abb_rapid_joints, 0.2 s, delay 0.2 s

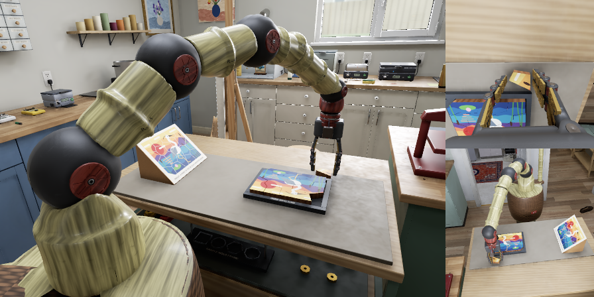R joints 42 54 17 48 0 61 155, 625 -527 899, 0 0 -100, -28 -96 0, 63. Torso joints 244. Base. Camera -326 -277 1359, 92 11 -38, 11 -99 -3
MoveAbsJ [41.6,53.6,17.0,48.1,0.1,61.0,154.7], vmax, fine, tool0;
g_MoveTo 63.1;
Set_torso [244.2];
Set_base [0.0,0.0,0.0];

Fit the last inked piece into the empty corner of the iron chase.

MoveAbsJ [41.6,53.9,16.8,47.8,0.1,61.2,154.7], vmax, fine, tool0;
g_MoveTo 43.1;
Set_base [0.0,-0.2,0.0];
